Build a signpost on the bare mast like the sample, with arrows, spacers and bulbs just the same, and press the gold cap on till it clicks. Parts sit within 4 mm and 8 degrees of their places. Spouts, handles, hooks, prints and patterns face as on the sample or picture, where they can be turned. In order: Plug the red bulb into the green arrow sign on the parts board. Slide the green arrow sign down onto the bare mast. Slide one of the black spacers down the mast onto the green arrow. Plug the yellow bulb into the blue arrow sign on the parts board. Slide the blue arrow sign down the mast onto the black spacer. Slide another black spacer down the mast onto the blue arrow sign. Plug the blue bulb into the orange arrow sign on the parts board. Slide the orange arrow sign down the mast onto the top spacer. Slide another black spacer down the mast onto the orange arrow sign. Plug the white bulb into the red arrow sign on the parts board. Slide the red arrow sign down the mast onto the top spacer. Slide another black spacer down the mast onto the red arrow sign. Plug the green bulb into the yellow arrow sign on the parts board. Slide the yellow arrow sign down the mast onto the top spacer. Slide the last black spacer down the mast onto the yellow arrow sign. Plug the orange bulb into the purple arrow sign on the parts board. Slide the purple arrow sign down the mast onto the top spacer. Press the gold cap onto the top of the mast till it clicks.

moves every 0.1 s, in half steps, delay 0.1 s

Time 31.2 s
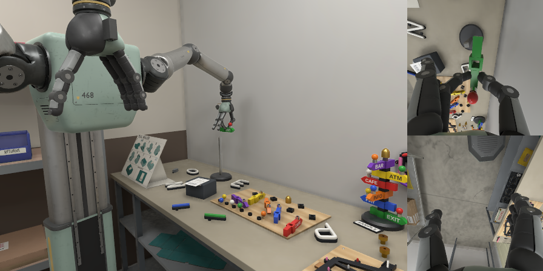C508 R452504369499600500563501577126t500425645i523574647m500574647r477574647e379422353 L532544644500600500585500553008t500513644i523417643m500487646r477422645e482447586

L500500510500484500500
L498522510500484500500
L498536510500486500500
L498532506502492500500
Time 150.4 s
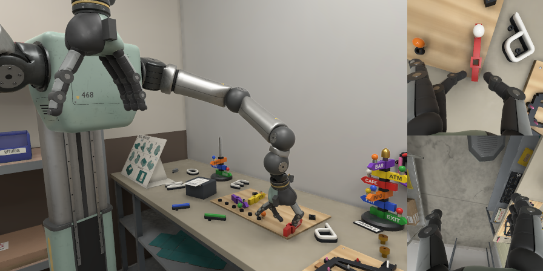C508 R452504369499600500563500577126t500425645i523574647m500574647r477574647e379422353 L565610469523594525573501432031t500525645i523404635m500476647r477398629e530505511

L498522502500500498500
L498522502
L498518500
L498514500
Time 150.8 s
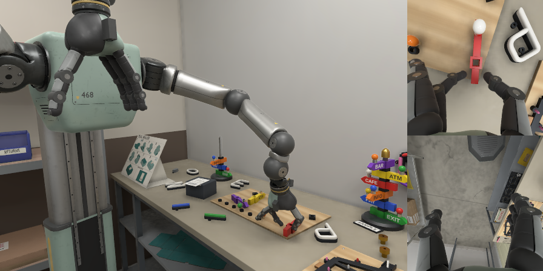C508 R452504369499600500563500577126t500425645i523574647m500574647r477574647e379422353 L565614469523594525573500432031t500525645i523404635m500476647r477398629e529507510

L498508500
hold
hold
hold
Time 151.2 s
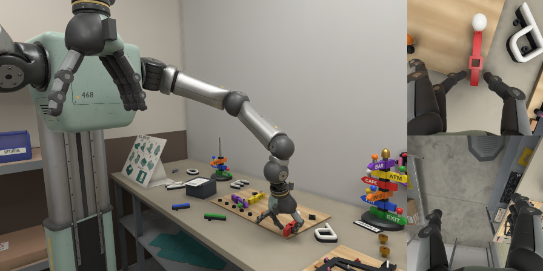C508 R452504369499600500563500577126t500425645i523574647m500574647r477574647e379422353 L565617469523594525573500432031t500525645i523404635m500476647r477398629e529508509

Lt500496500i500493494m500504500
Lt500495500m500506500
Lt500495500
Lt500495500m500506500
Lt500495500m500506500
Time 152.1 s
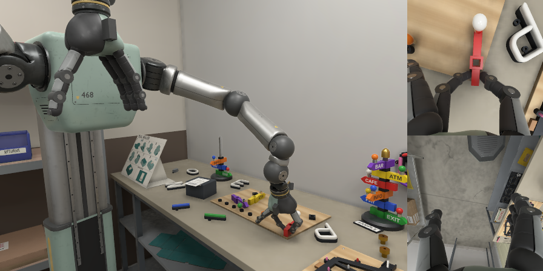C508 R452504369499600500563500577126t500425645i523574647m500574647r477574647e379422353 L565617469523594525573500432012t500516645i523399631m500487648r477398629e529508509

Lt500481491i500501501m500529483r500504504
Lt500470482i500504504m500543468r500506505
Lt500468480i500507505m500545464r500506505
L496490502t500468480i500508506m500546464r500506505
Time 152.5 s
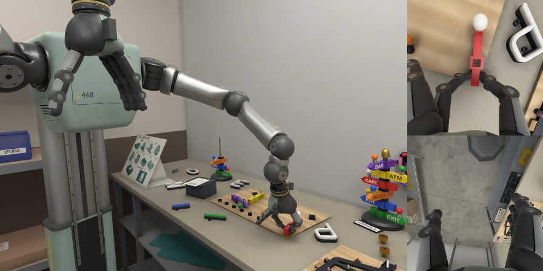C508 R452504369499600500563500577126t500425645i523574647m500574647r477574647e379422353 L565617469523594525573500432008t500514644i523402633m500489646r477402633e529508509

L496476502500502500500t500469481i500507505r500506505
L498460504i500507504r500507505
L498450508i500507504
L497452518i500507504
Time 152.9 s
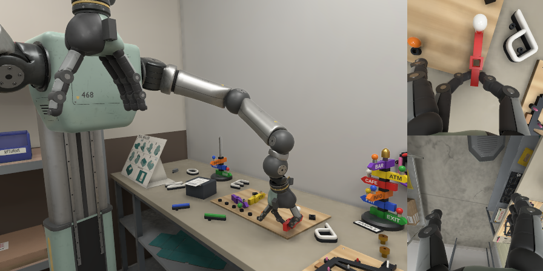C508 R452504369499600500563500577126t500425645i523574647m500574647r477574647e379422353 L565612469524594525573500431008t500514644i523410639m500488646r477408638e530506512

L493466534i500507504r500504502e507476532
L494480556i500507503r500504503e507468542
L492488578500498500500r500505503e502470562
L491490598i500504501e492478584
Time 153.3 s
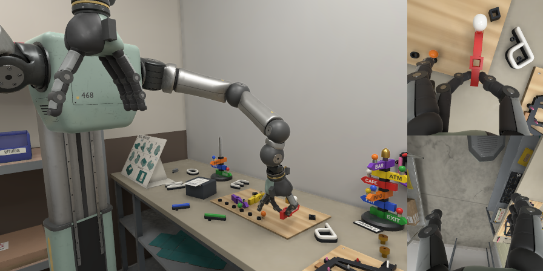C508 R451504369499600500563500577126t500425645i523574647m500574647r477574647e379422353 L564605476524594525573500431008t500514644i523419644m500488646r477413641e531500520

L489490614500496500500r500499499e485480592
L489490622500496502500i500501501r500500499
L489490620500496502500r500501500
L491490622500494500500r500503502
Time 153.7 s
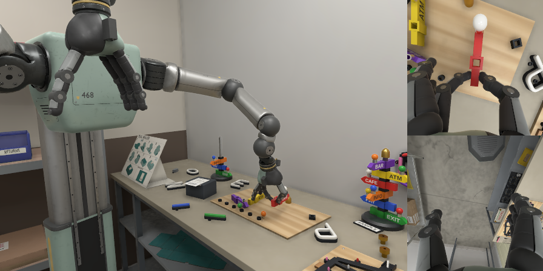C508 R452504369499600500563500577126t500425645i523574647m500574647r477574647e379422353 L563603503523594525575500433008t500514644i523422645m500488646r477416642e528494541

L493490620500494500500r500505502
L493490622500494500500
L493490622500492500500r500502501
L495490620500490500500r500502501
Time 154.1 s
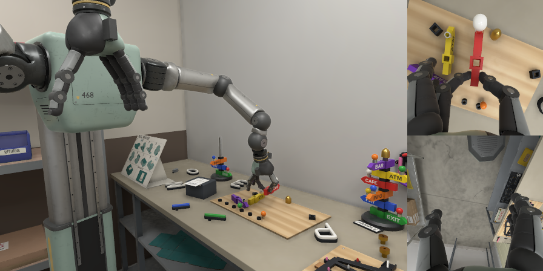C508 R452504369499600500563500577126t500425645i523574647m500574647r477574647e379422353 L562601530521594526578500437008t500514644i523423645m500488646r477421645e518489561

L497490618500488500500
L499490622500486498500
L499488618500484498500
L499488618500482500500
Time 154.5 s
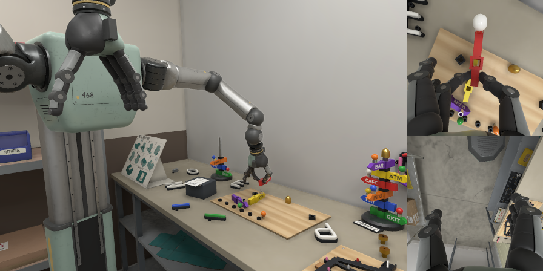C508 R452504369499600500563500577126t500425645i523574647m500574647r477574647e379422353 L562600557519594528583500445008t500514644i523423645m500488646r477422645e508483574

L501486620500478500500
L499482618502474500500
L497476620502470500500
L493470614500466498500
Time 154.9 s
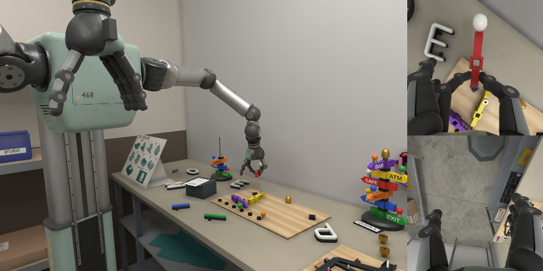C508 R452504369499600500563500577126t500425645i523574647m500574647r477574647e379422353 L563597583513594532592500461008t500514644i523423645m500488646r477422645e501478580

L489464614500460498500
L483454611500456500500
L475444605500454500500
L467434597502450500500e486498512
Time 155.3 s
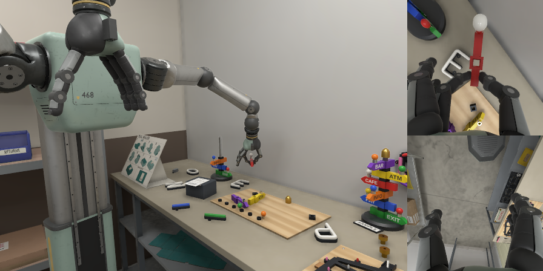C508 R452504369499600500563500577126t500425645i523574647m500574647r477574647e379422353 L560588608503594534600500490008t500514644i523423645m500488646r477422645e498476583

L458428589502450500500
L452424581500452500500
L446420578500452500500
L442418572500454500500
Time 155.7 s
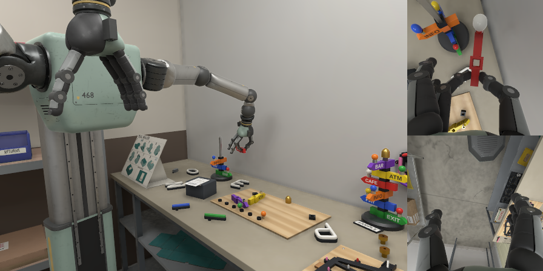C508 R452504369499600500563501577126t500425645i523574647m500574647r477574647e379422353 L551573628491594533596500528008t500514644i523423645m500488646r477422645e494474586

L442420566502460500500e500470498
L444424558502464500500e508462494
L453434545502470500500e514466490
L465450533500478500500e512480490
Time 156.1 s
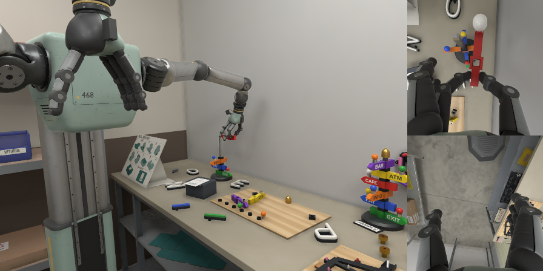C508 R452504369499600500563501577126t500425645i523574647m500574647r477574647e379422353 L539556642482594529584500555008t500514644i523423645m500488646r477422645e492468586

L477468521500488500500e510494494
L486484510500494500500e510494494
L490490506502496500500
L492492504
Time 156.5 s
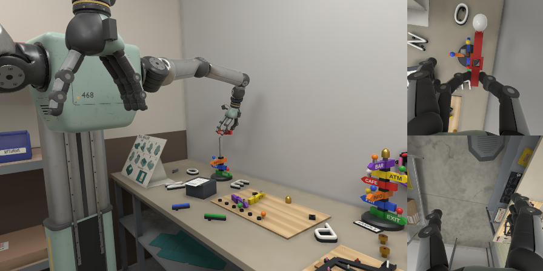C508 R452504369499600500563501577126t500425645i523574647m500574647r477574647e379422353 L535550646479594527578500562008t500514644i523423645m500488646r477422645e493464585

hold
hold
hold
hold
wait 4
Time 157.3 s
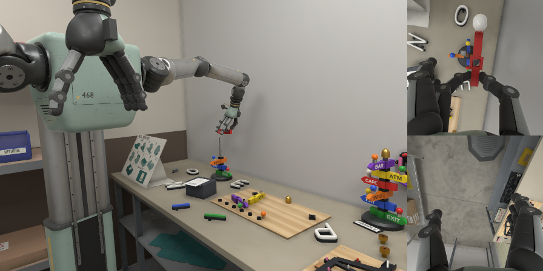C508 R452504369499600500563501577126t500425645i523574647m500574647r477574647e379422353 L535550647479594527578499563008t500514644i523423645m500488646r477422645e493463585

hold
L494498498
hold
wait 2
L482498499498498500500e496486500
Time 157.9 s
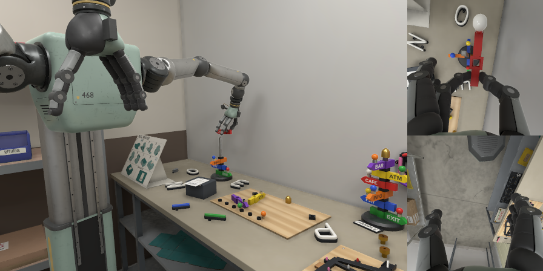C508 R452504369499600500563501577126t500425645i523574647m500574647r477574647e379422353 L535550647479594527578499563008t500514644i523423645m500488646r477422645e492463585

L466500497498496500500e482470505
L456502497500494500500e472464507
L456506497500494500500t500470482m500547463e474472507
L468514497
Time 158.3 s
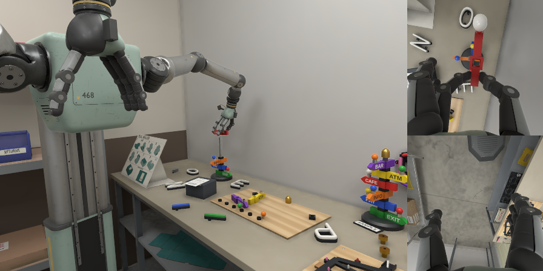C508 R452504369499600500563501577126t500425645i523574647m500574647r477574647e379422353 L528551646478594526576500565008t500514644i523423645m500488646r477422645e488457586

L486522498
L496524498
L498522498
hold
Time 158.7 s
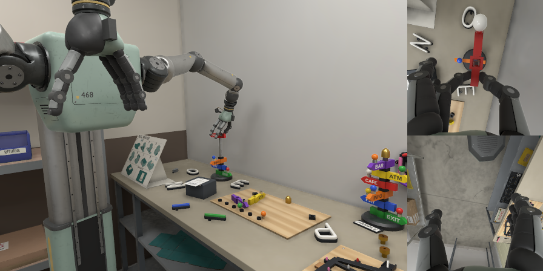C508 R452504369499600500563500577126t500425645i523574647m500574647r477574647e380422353 L526555646477594525575500566008t500514644i523423645m500488646r477422645e487457587

L496500500
hold
hold
hold
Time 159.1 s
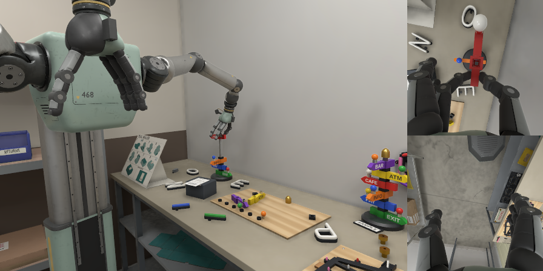C508 R452504369499600500563500577126t500425645i523574647m500574647r477574647e379422353 L526557646477594525575500566008t500514644i523423645m500488646r477422645e487457587

hold
hold
L498498502
hold
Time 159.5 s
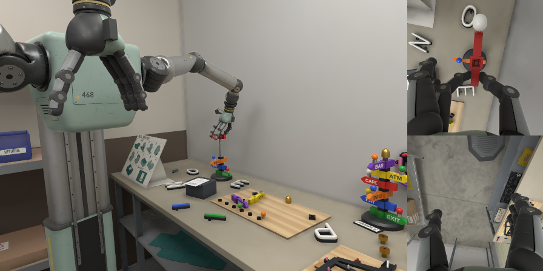C508 R452504369499600500563501577126t500425645i523574647m500574647r477574647e379422353 L526557646477594525575500566008t500514644i523423645m500488646r477422645e487457587

hold
hold
hold
L496510498t500475486m500542470r500501500
L496526498t500480491i500501500m500535478
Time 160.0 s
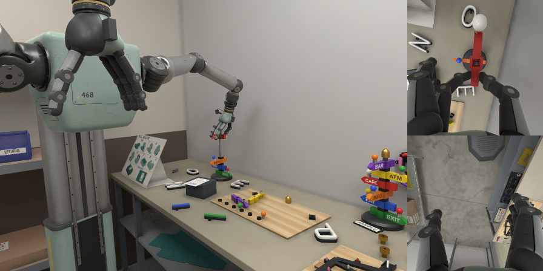C508 R452504369499600500563500577126t500425645i523574647m500574647r477574647e379422353 L526557646477594525575501566008t500514644i523423645m500488646r477422645e487458587

L496540498t500485494m500529484
L496548498t500487495m500525487
L496552500t500488495i500499500m500523488
L496552500t500489496m500520490r500499500
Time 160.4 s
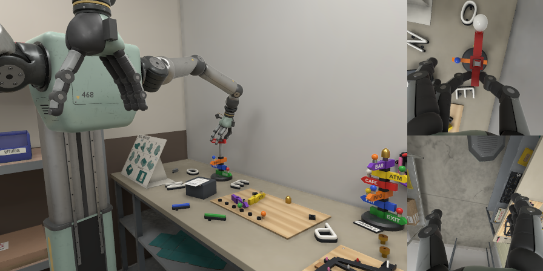C508 R452504369499600500563501577126t500425645i523574647m500574647r477574647e379422353 L526565646477594525575500566009t500515645i523424645m500488646r477423645e489462587

L496550500t500490496m500519491
L496550500t500491497m500518492
L496546500m500517492
L496542500t500491497m500516493
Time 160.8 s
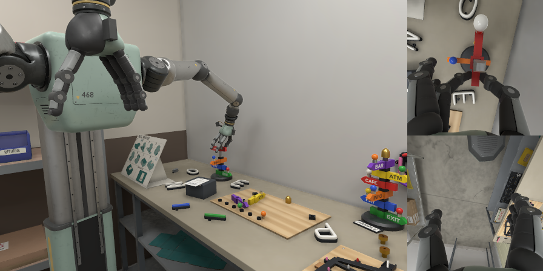C508 R452504369499600500563500577126t500425645i523574647m500574647r477574647e379422353 L526577646477594525575501566009t500516645i523422645m500489646r477422645e492468586

L496530500
L496518500t500491497m500515493
L496506500
hold
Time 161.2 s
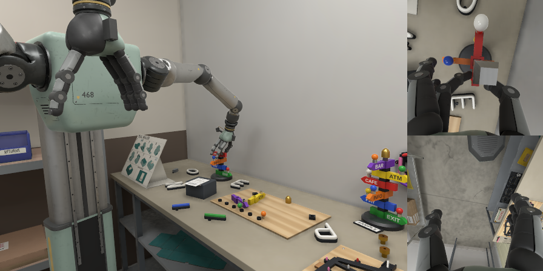C508 R452504369499600500563501577126t500425645i523574647m500574647r477574647e379422353 L526584646477594525575500566010t500516645i523422645m500488647r477422645e495472585

hold
L496500500t500492497
L496502500502498500500
L496502500
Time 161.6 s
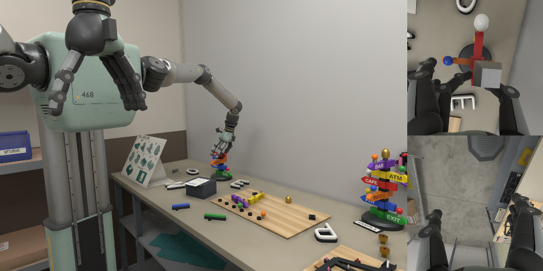C508 R452504369499600500563500577126t500425645i523574647m500574647r477574647e379422353 L526585645477594525575500566010t500516645i523422645m500489647r477422645e495473585

L496498500500500500500
hold
hold
hold
hold
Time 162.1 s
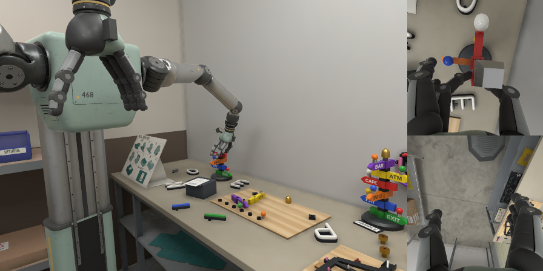C508 R452504369499600500563501577126t500425645i523574647m500574647r477574647e379422353 L526585645477594526575500566010t500516645i523422645m500489646r477422645e495473584

hold
Lm500513494
L498498500t500496499m500506498
Lt500501500m500500501
Lm500499500
Lt500501500
Lt500501500m500500499
Lt500502500m500499500
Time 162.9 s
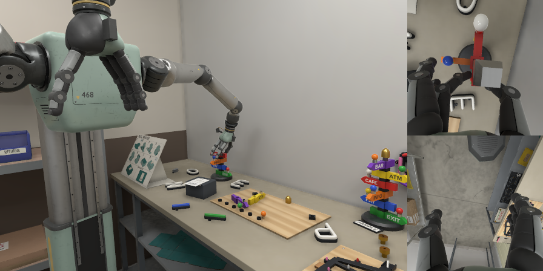C508 R452504369499600500563500577126t500425645i523574647m500574647r477574647e379422353 L526585646477594526575500566014t500518645i523422645m500486647r477422645e495473584

Lt500506500i500495498m500493500r500495498
Lt500509500i500486492m500489500r500486492
Lt500509500i500485491m500489500r500483490
Li500487491r500484489
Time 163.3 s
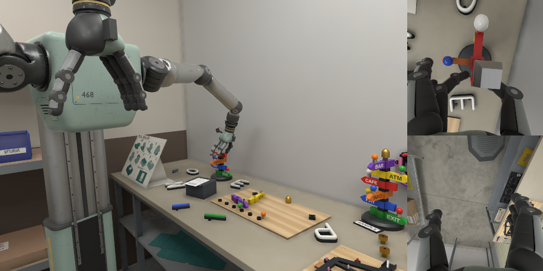C508 R452504369499600500563501577126t500425645i523574647m500574647r477574647e379422353 L526585646477594526575500566027t500524645i523414641m500479647r477414641e495473584

Lt500503500i500488491r500488491
Li500491493r500492494
Lr500495496
Li500496497
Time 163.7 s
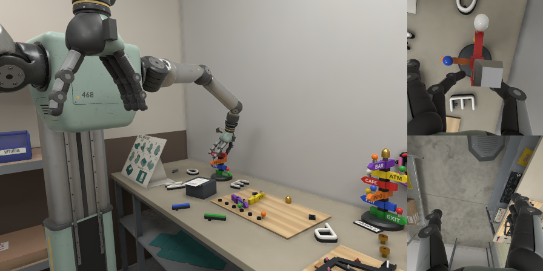C508 R452504369499600500563501577126t500425645i523574647m500574647r477574647e379422353 L526585646477594526575500566036t500528646i523401632m500474647r477399631e495473584

L498486498r500499499
L500472496
L504452490
L510436484
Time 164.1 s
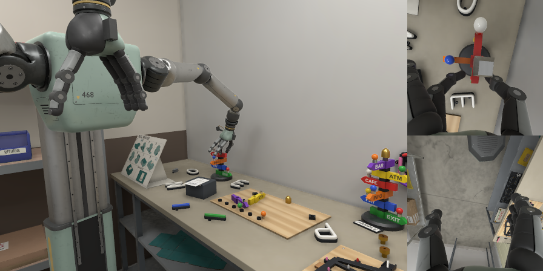C508 R452504369499600500563501577126t500425645i523574647m500574647r477574647e379422353 L526582645477594526575500566036t500528646i523398629m500474647r477398629e494471585

L513436480
L513446476500502500500
L509468466498508500500
L503492458498514500500
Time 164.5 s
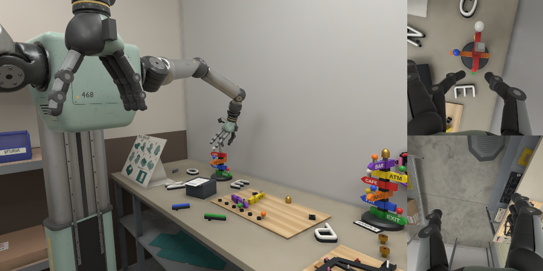C508 R452504369499600500563501577126t500425645i523574647m500574647r477574647e379422353 L529570641478594526575500566036t500528646i523398629m500474647r477398629e491464586

L500514442500520500500
L500526424500528498500
L499534406498536498500e478488509
L501538394498542500500e484496506
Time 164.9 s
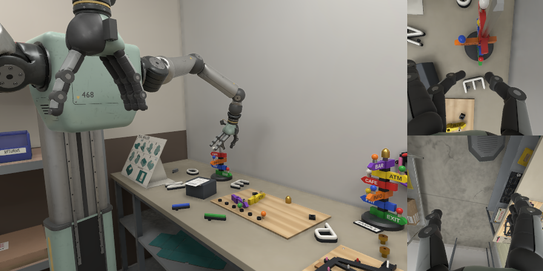C508 R452504369499600500563501577126t500425645i523574647m500574647r477574647e379422353 L531573626483594529587500550036t500528646i523398629m500474647r477398629e487459588

L503542390498548500500
L507544386498552500500
L509542386498554500500
L513540388498556498500
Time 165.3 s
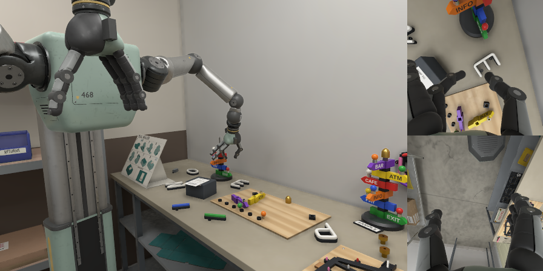C508 R452504369499600500563501577126t500425645i523574647m500574647r477574647e380422353 L532582601495594532599500515036t500528646i523398629m500474647r477398629e486459588

L517540389498558500500
L519538391498560500500
L525534393498562500500
L531532399498562500500
